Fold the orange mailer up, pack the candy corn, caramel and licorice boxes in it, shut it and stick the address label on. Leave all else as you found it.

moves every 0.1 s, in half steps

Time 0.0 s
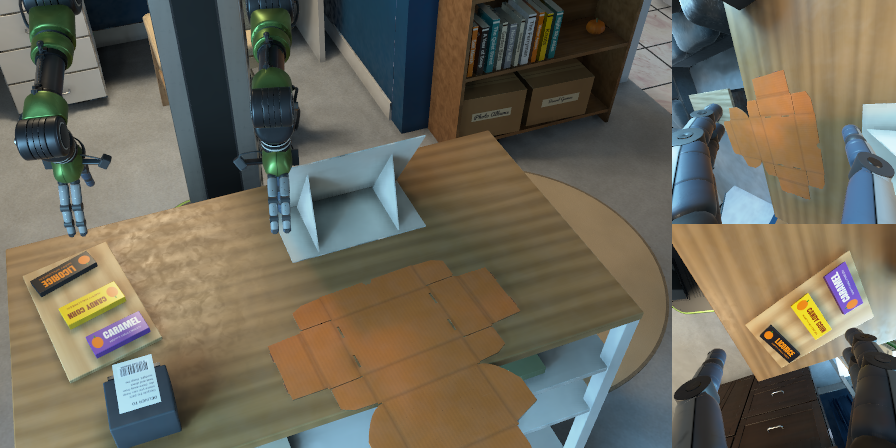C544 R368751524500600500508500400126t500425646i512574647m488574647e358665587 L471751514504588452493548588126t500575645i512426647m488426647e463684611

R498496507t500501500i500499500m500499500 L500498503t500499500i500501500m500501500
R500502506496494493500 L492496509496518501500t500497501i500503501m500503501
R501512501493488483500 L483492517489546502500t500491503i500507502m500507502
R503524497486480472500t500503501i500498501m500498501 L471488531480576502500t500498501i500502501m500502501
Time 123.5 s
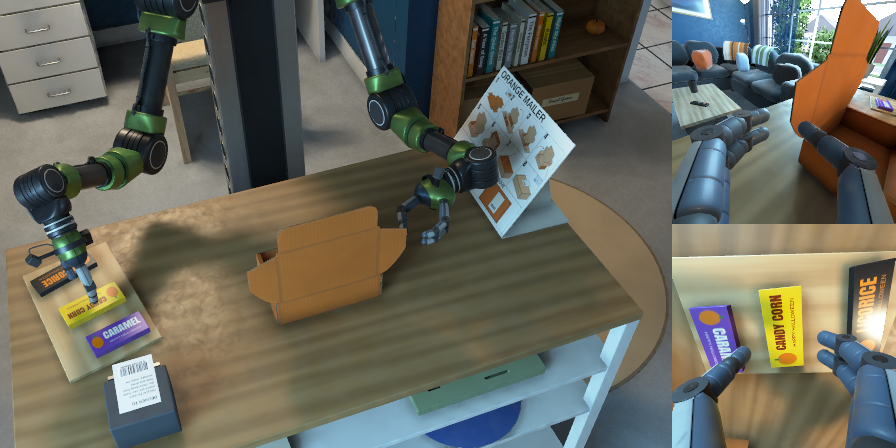C544 R364790503500600500439500580073t500454646i512544646m488544647e380770592 L540774524458516410409500542031t500524645i512476646m488476647e532773639

hold
L501498504
R501496504
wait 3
R501530501
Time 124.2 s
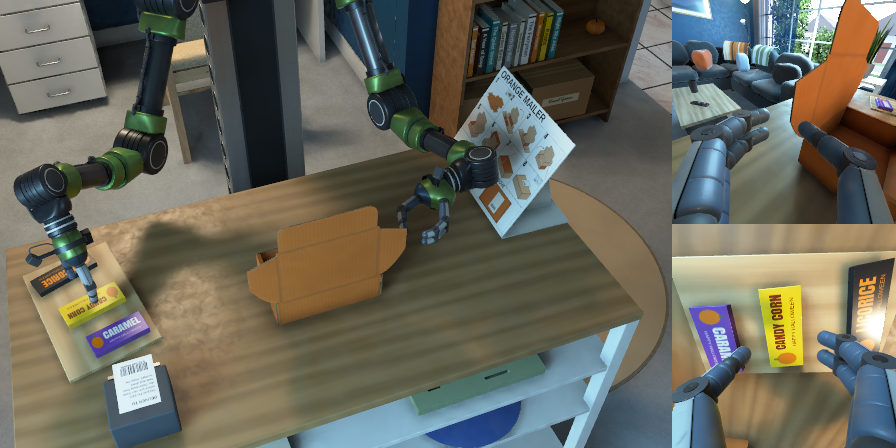C544 R364790504500600500439500579073t500454646i512544646m488544647e380770592 L540774524458516410409500542031t500524645i512476646m488476647e532773639

R501560504
R501576504
R501566504
R500548503
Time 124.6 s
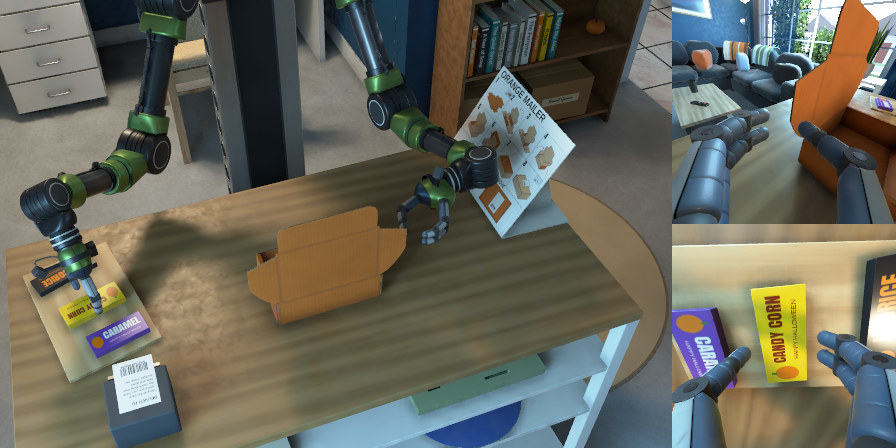C544 R364800504500600500439500579073t500454646i512544646m488544647e381772595 L540774524458516410409500542031t500524645i512476646m488476647e532773639

R500534503
R500520503
hold
hold
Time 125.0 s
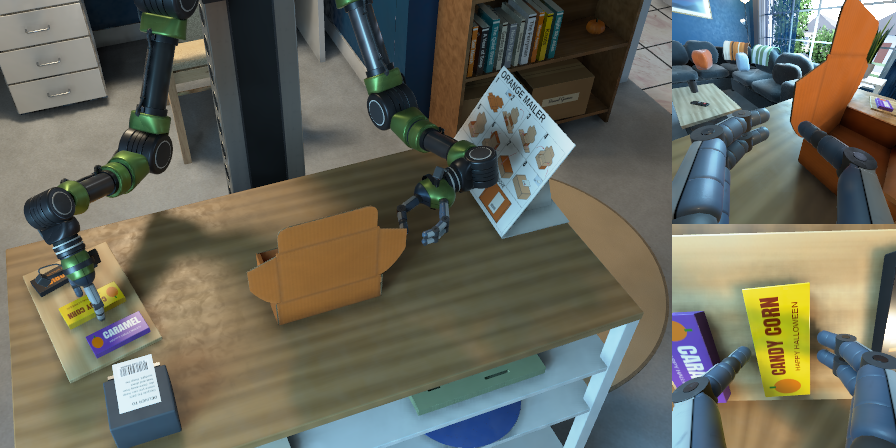C544 R364805504500600500439500579073t500454646i512544646m488544647e382773596 L540774524458516410409500542031t500524645i512476646m488476647e532773639

R501498501t500504500i500496500m500496500
Rt500512500i500488500m500488500
Ri500488500m500488500
Rt500502499i500498500m500498500
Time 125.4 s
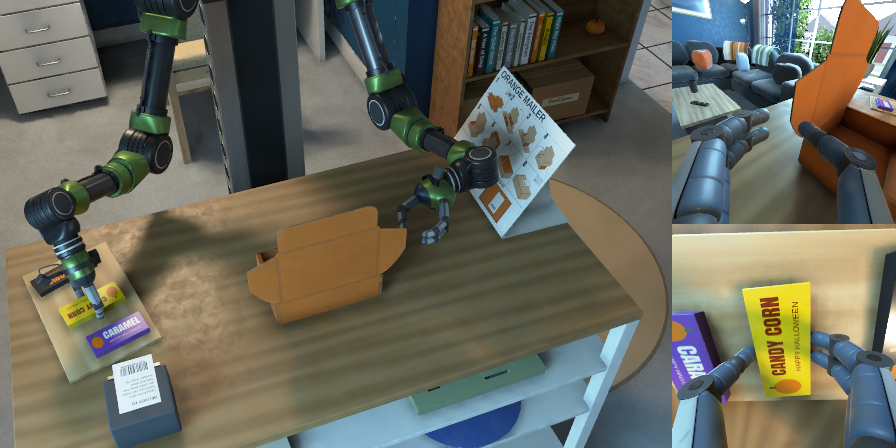C544 R364805504500600500439500579056t500463646i512536646m488536647e382773596 L540774524458516410409500542031t500524645i512476646m488476647e532773639

Rt500506498i500496499m500496499
Rt500513497i500491498m500491498
Rt500516497i500488498m500488498
Ri500488498
Rt500516497i500485498m500486498
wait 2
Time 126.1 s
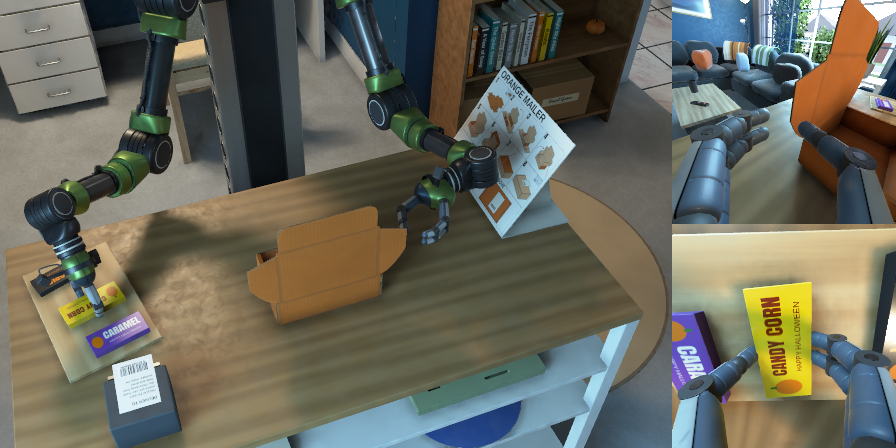C544 R364805504500600500439500579053t500465645i512535646m488535646e382773596 L540774524458516410409500542031t500524645i512476646m488476647e532773639

hold
R501468501
R507442502500498500500
R539432508500496500500
R579442513500492500500
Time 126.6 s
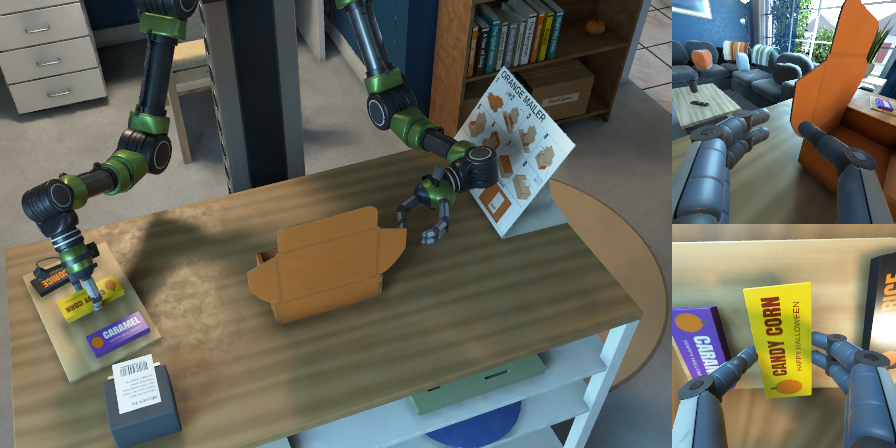C544 R365798504500600500439500579053t500465645i512535646m488535646e382772595 L540774524458516410409500542031t500524645i512476646m488476647e532773639

R615454518501488499500
R638458520501484499500
R647460522500484500500
R652464523500484500500
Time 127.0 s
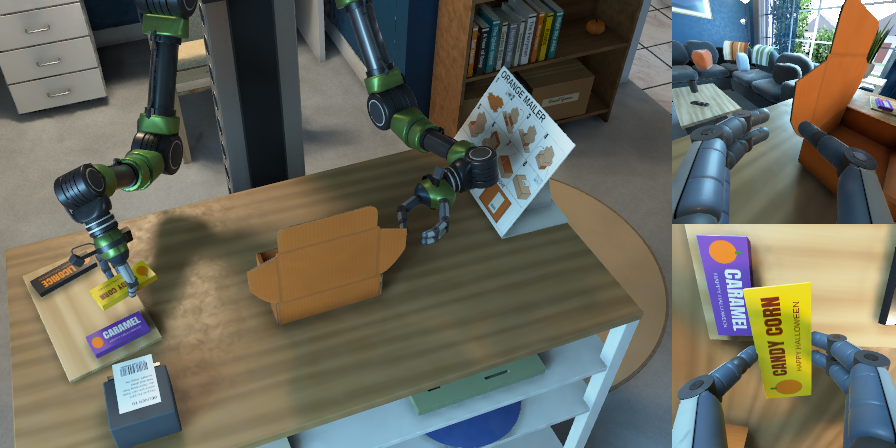C544 R387791507500600500432500574052t500465645i512535646m488535646e390774596 L540774524458516410409500542031t500524645i512476646m488476647e532773639

R652468523500484500500
R653470522500484497500
R653476522500484497500
R653480522500484497500
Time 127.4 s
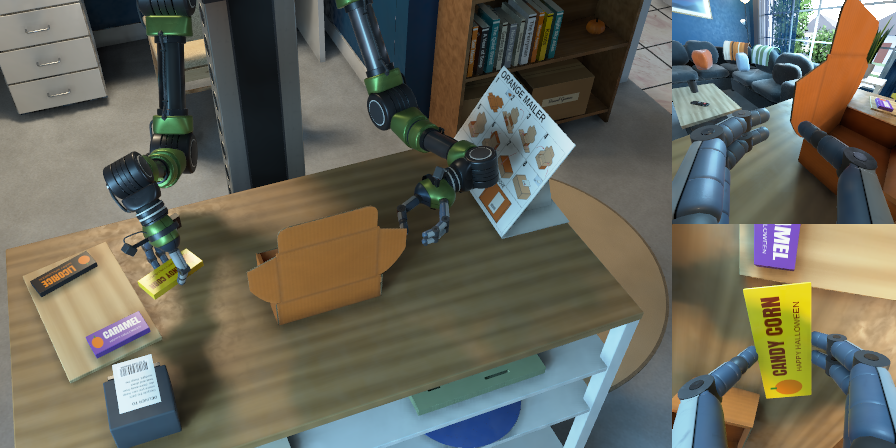C544 R412786510500600500426500567052t500465645i512535646m488535646e399775596 L540774524458516410409500542031t500524645i512476646m488476647e532773639

R654482524500484500500
R654484524500484500500
R654488524500484500500
R653492522499484499500
